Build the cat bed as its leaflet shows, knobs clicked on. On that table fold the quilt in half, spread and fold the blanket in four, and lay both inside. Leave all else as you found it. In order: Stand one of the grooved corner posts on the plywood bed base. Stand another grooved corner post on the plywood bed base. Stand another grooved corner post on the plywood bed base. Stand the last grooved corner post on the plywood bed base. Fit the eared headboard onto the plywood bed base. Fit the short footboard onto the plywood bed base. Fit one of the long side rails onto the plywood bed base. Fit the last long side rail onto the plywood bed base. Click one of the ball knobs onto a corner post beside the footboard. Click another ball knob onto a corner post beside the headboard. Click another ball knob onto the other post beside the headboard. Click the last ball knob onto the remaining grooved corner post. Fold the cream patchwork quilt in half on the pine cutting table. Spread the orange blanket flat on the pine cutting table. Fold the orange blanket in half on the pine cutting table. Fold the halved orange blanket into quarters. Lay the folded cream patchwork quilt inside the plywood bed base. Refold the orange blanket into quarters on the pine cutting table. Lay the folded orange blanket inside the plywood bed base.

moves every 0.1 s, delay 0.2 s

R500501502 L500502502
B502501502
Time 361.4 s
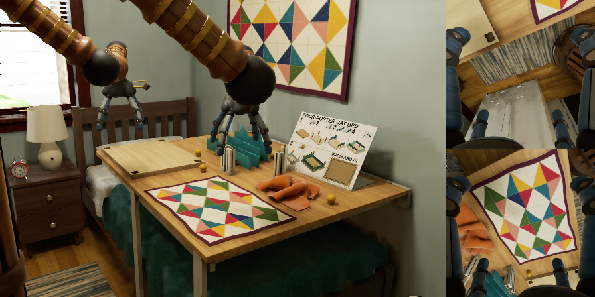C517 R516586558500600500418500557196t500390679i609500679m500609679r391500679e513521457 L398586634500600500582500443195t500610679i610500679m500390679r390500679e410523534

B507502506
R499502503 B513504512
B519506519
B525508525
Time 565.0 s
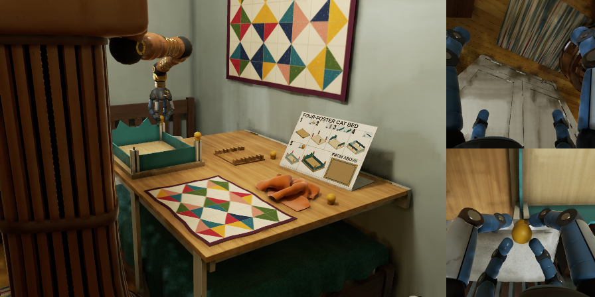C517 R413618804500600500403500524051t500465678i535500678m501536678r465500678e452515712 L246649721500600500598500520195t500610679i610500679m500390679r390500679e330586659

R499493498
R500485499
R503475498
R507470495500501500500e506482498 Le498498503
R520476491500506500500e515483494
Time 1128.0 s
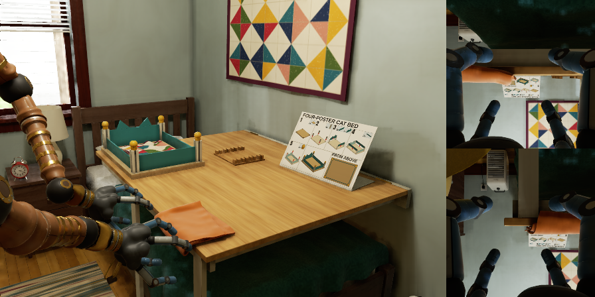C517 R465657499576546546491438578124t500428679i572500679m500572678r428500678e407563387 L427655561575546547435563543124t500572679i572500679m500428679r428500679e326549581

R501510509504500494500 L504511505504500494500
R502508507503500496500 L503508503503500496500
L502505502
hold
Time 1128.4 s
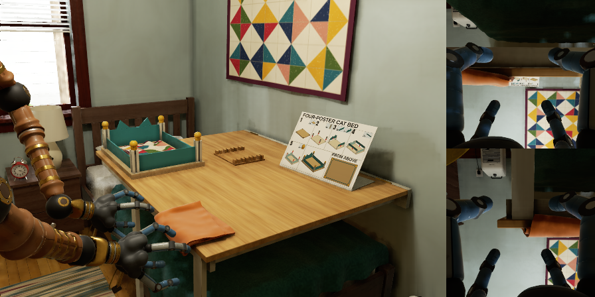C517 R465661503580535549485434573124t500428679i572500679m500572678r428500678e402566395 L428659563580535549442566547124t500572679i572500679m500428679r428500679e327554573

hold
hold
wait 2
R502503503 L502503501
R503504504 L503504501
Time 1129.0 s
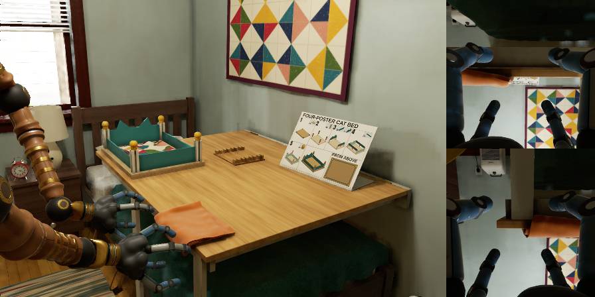C517 R465661503580535549484433573124t500428679i572500679m500572678r428500678e402566396 L428659563580535549442567547124t500572679i572500679m500428679r428500679e327554573

hold
hold
hold
R504502503 L503502503
R506502504 L505502504
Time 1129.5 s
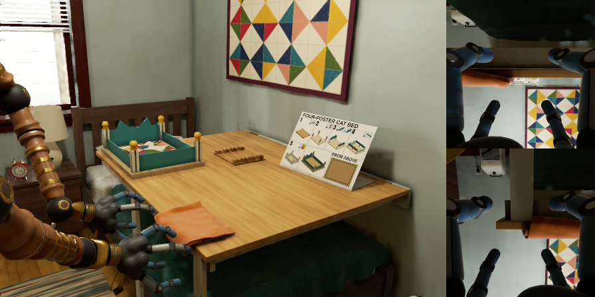C517 R465661503580535549484433573124t500428679i572500679m500572678r428500678e402566397 L429659563580535549442567547124t500572679i572500679m500428679r428500679e328555572

R507502506500499499500 L507502505
R508502507 L509502505
R511502508 L510501506
R513502509 L511501507
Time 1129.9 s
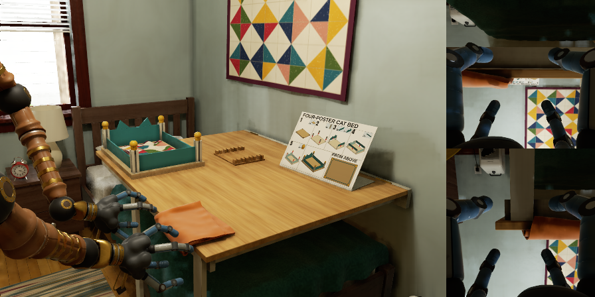C517 R468661505580534549483434573124t500428679i572500679m500572678r428500678e402566398 L431659565580535549442567547124t500572679i572500679m500428679r428500679e329554572

R513502510 L512501509
R512502510 L511501509
R512502509e499501498 L511500508
R513502509 L512500507
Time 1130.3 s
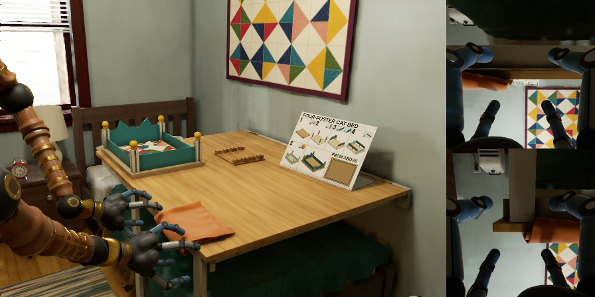C517 R473661508580534549483434573124t500428679i572500679m500572678r428500678e403567402 L436659568580535549442566547124t500572679i572500679m500428679r428500679e331554572

R514502509 L512501507501501500500
R514502510 L511502508
R513503510 L511501508
R513503509 L512501508
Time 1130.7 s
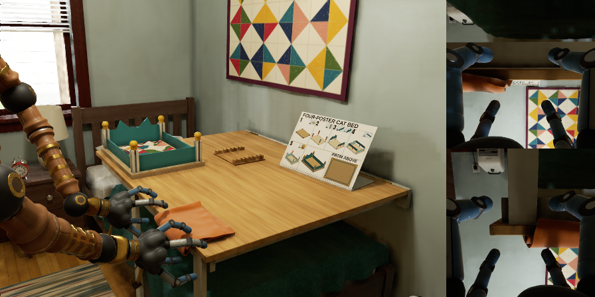C517 R478661511580534549483434573124t500428679i572500679m500572678r428500678e403567406 L440658571580534549442566548124t500572679i572500679m500428679r428500679e334553572

R512501509 L511500508
R511499508 L509499506
R507495505 L506497504
R503491502 L503496502
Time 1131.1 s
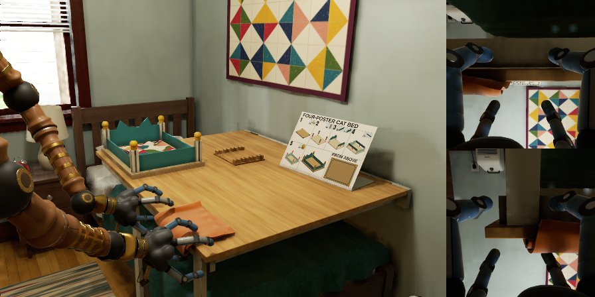C517 R482660514580534549483434573124t500428679i572500679m500572678r428500678e405567409 L445657574580534549442566548124t500572679i572500679m500428679r428500679e336552572

R501489501 L501496501
R500489501 L499495500
R499490500 L499494499
R497491500e497499478 L499494499
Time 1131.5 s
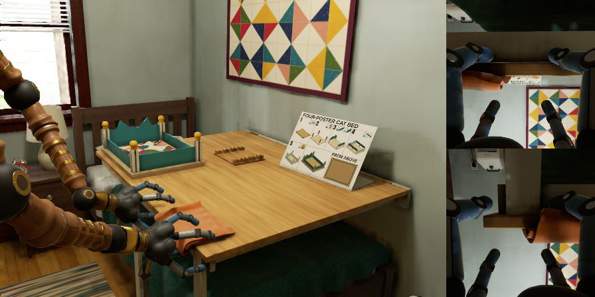C517 R482655513580534549483434573124t500428679i572500679m500572678r428500678e405566405 L445654574580534549442566548124t500572679i572500679m500428679r428500679e335551574

R497493500 L499495499e492494512
R498494500 L498495500
R500495500 L499496500
R501497501 L500498500
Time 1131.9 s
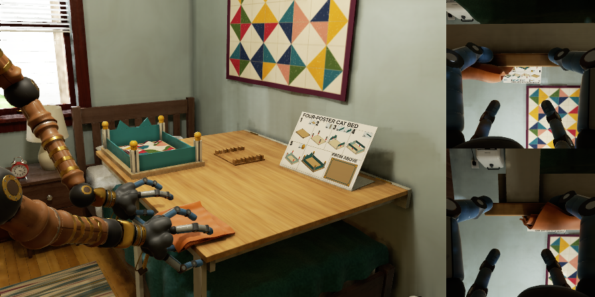C517 R480650512580534549483434573124t500428679i572500679m500572678r428500678e404566399 L443650573580534549442566548124t500572679i572500679m500428679r428500679e333549578

R501500502
hold
hold
R501503503t500501500i499500500m500499500r501500500 L502503499t500499500i499500500m500501500r501500500
Rt500505500i495500500m500495500r505500500 L502504498t500495500i495500500m500505500r505500500
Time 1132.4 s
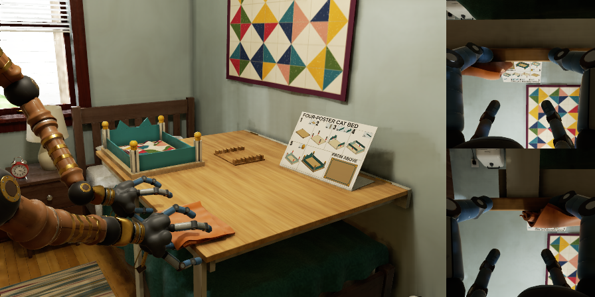C517 R480649512580534550483434573124t500428679i572500679m500572678r428500678e404566398 L443649573580534549442566548124t500572679i572500679m500428679r428500679e333549579

R500503504 L502504498
R500504504t500505500i495500500m500495500r505500500 L502504499t500495500i495500500m500505500r505500500
R500505504t500505500i495500500m500495500r505500500 L501504499t500495500i495500500m500505500r505500500
R500504503t500505500i495500500m500495500r505500500 L501505498t500495500i495500500m500505500r505500500
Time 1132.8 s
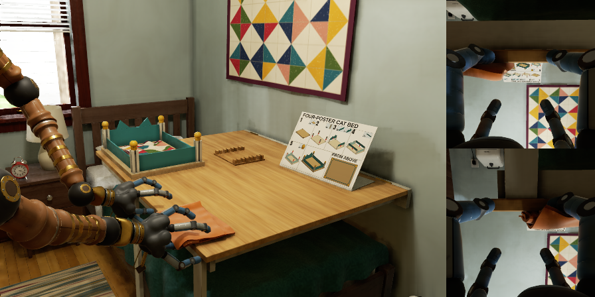C517 R479650513580534550483434573115t500433679i568500679m500567678r433500678e404566399 L444649572580534549442566548114t500567679i567500679m500433679r433500679e333549578

R500504504t500505500i495500500m500495500r505500500 L502505498t500494500i495500500m500505500r505500500
R500504504t500505500i495500500m500495500r505500500 L502504498500500499500t500494500i494500500m500505500r505500500
R500504504t500505500i495500500m500495500r505500500 L502504499t500494500i494500500m500505500r505500500
R500504504t500505500i495500500m500495500r505500500 L502504499t500494500i494500500m500505500r506500500
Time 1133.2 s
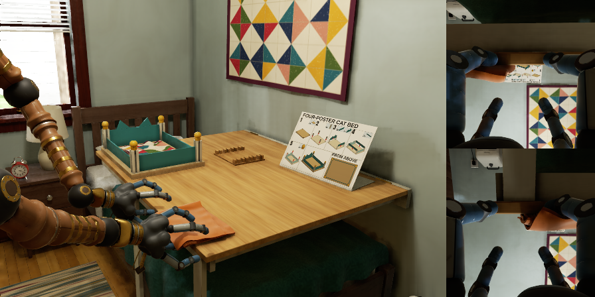C517 R478651513580534550483434573103t500439679i563500679m500562679r439500679e403566400 L444650571580534549443566548102t500560679i561500679m500438679r438500679e334550577

R500504504t500506500i495500500m500495500r505500500 L502504499t500494500i494500500m500505500r506500500
R500504503t500506500i495500500m500495500r504500500 L502504498t500494500i494500500m500505500r506500500
R500504503t500506500i495500500m500495500r504500500 L502504498t500494500i494500500m500505500r506500500
R500504504t500506500i495500500m500495500r504500500 L502504498t500494500i494500500m500505500r506500500
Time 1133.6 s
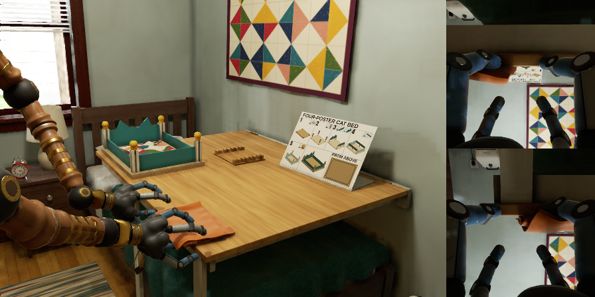C517 R478651514580534550483434573090t500446679i557500679m500556679r444500679e403567401 L444651570580533549443567548088t500552679i554500679m500444679r445500679e334551575

R501504504t500506500i495500500m500496500r504500500 L502504499t500494500i494500500m500505500r506500500
R500504504t500506500i495500500m500496500r504500500 L502504499t500494500i494500500m500505500r506500500
R500504504t500506500i495500500m500496500r504500500 L502504498t500494500i494500500m500505500r506500500
R500504504t500506500i495500500m500496500r504500500 L502504498t500494500i494500500m500505500r506500500
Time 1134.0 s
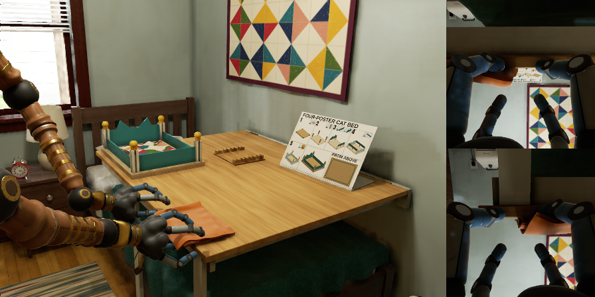C517 R477652515580534549483434573077t500454679i551500679m500551679r449500679e402567402 L444652569580533549443567548075t500544679i547500679m500450679r452500679e334552574

R500504504t500506500i495500500m500496500r504500500 L502504498t500494500i494500500m500505500r506500500
R500504504t500506500i495500500m500496500r504500500 L502505499t500494500i493500500m500505500r506500500
R501504504t500505500i495500500m500496500r504500500 L501505499t500494500i493500500m500505500r506500500
R501504504t500505500i495500500m500496500r504500500 L501504499t500494500i493500500m500505500r506500500
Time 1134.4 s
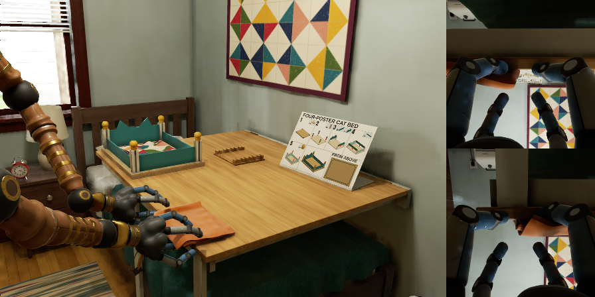C517 R476653515580534550483434573065t500462679i546500679m500546679r453500678e401567403 L444653567580533549443567548061t500537679i540500680m500456679r459500679e335552573

R500504504t500505500i495500500m500496501r504500501 L502504498t500494500i493500500m500505500r506500500
R499504504t500505500i495500500m500496501r504500501 L502504498t500494499i493500499m500505500r506500499
R500504504t500505500i495500500m500495500r505500500 L502505498t500494499i493500499m500505500r506500499
R500504505t500505500i494500500m500494500r506500500 L502505499t500494500i493500500m500505500r506500500
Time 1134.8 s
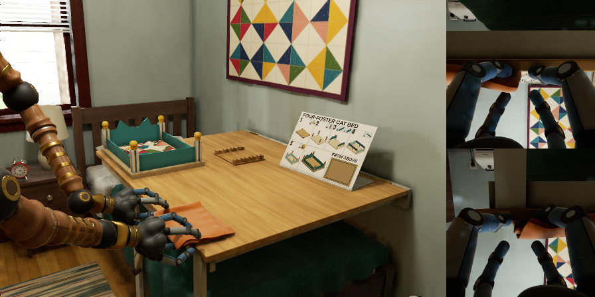C517 R475654516580534549483434573054t500468679i540500679m500541679r458500679e401568404 L445654566580533549443567548048t500529679i532500680m500462679r466500679e335553572

R500504505t500505500i494500500m500494500r506500500 L502504498i494500500m500505500r505500500
R501504504t500505500i494500500m500494500r506500500 L502504498t500495500i494500500m500506500r505500500
R501504503t500505500i494500500m500494500r506500500 L502504499t500495500i493500499m500506500r505500500
R501505504t500505500i494500500m500494500r506500500 L502504499t500495500i494500500m500506500r505500500
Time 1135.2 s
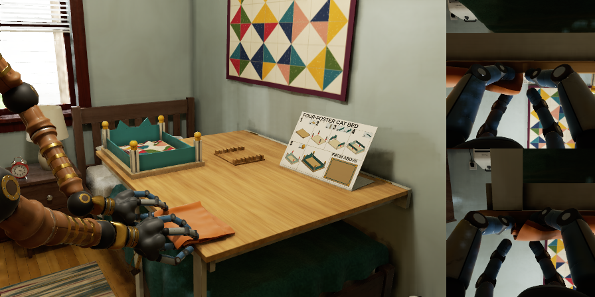C517 R475655517580534550483434573041t500474679i533500679m500535679r465500679e400568405 L445654565580534549443567548035t500523679i525500679m500468679r472500679e335554570

R501505504t500506500i494500500m500494500r506500500 L502504499t500495500i494500500m500506500r505500500
R500504504t500506499i494500499m500493499r506500499 L502504499t500494500i494500500m500506500r506500500
R500504505t500506499i493500499m500493499r506500499 L502504498t500494500i493500499m500507499r505500500
R500505505t500505500i494500500m500493500r506500500 L502505498499499500500t500494500i493500499m501507499r506500500
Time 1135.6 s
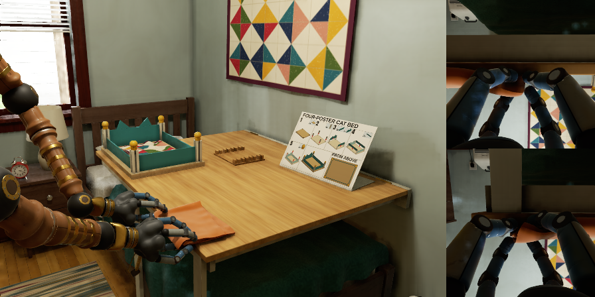C517 R474656517580534549483434573028t500481679i527500679m500528680r472500679e400568406 L445655564580533549443567548023t500516679i519500680m499474680r478500679e336554569

R500504505t500504500i495500500m500494499r505500500 L502505498t500494500i492500499m501508499r506500500
R500504504t500505500i494501500m501493499r505500500 L501504498500500500500t500493499i492500499m502508499r507500499
R500505504t500506499i493501499m501492498r506500499 L501504498t500492498i496499498m502504498r509500498
R501505504t500506499i493501499r506500499 L502505499t500496498r507500498
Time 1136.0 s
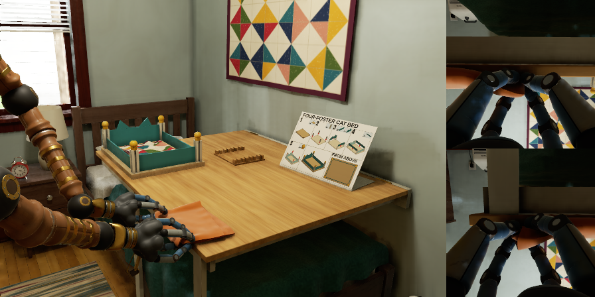C517 R473656518580534550483434573020t500485680i522499680m499525680r477500679e399568407 L445656563580534550443567547016t500512681i516501682m498476681r481500681e336555568

R501504504t500507499i492501498m501497498r506500499 Lt500486492i479499489m501520490r519500490
Rt500502499i492501498r507500499 L502503500t500478486i466500479m501533481r531501479
Ri491501498r507499499 Lt500472480i458500469m501542472r540501469
Rt500503498i496500498m501495498r503499498 Lt500473481i460498470m501540473r539501471
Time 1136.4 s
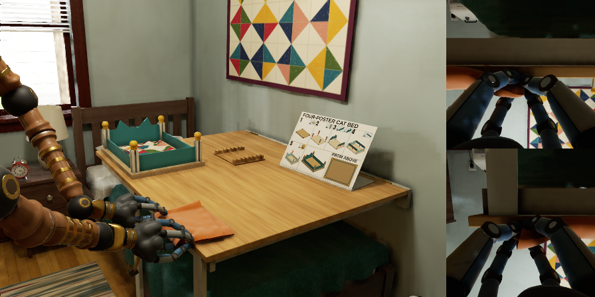C517 R473657518580534550483434573017t500489681i518499681m499525681r479501680e399569408 L445656563580533550443567547012t500509680i514501681m499477680r483499681e336555567

Rt500514493i484500491m501481491r516500491 Li462497471
Rt500523487i472501481m502469482r528500482
Rt500527481i465501473m501460473r537499473
Rt500525483i468502475r535497475
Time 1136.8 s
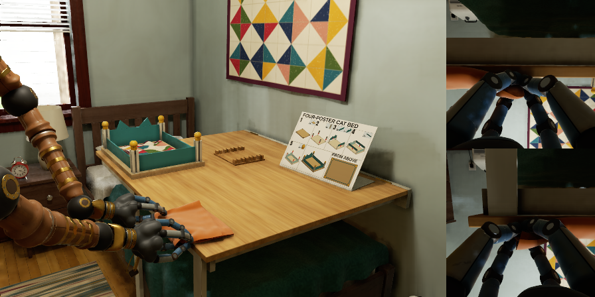C517 R473657518580534550483433573011t500492678i512498678m499523680r482503679e399569408 L446656563580533550443567547009t500508679i512502680m499479680r484498680e337555567

hold
Rt500523484m500463475
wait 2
R503501503499500501500 L502500501499500501500
R503497504498500502500 L502497502499500502500
R504493504498500502500 L503493503499500503500
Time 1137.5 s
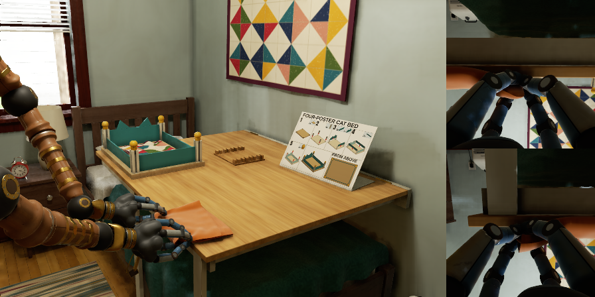C517 R473656519580534549484433573009t500494678i512499678m500523680r483504678e399568407 L446656563580534549443567547009t500508679i512502680m500479680r484498680e336555568

R505489504498500503500 L505489503498500504500
R505485504497500504500i468501476e504497479 L505486504497500504500e493486525
R506483505497500504500 L505485504497501504500
R507484505497500505500 L506484505497500506500
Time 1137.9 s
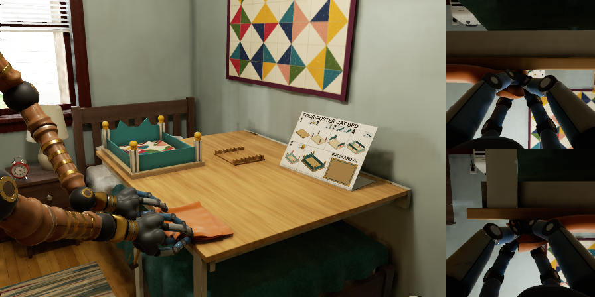C517 R473652519578539548486435575009t500494678i512499678m500522680r483504678e400568404 L447652563578539549439565546008t500508679i512502680m500480680r484498680e335553572

R508484505496500506500 L507484505496500507500
R508483506495500507500 L508485505495500507500
R509483506495500508500 L508484506494500508500
R508483507495500508500 L508483505495500508500
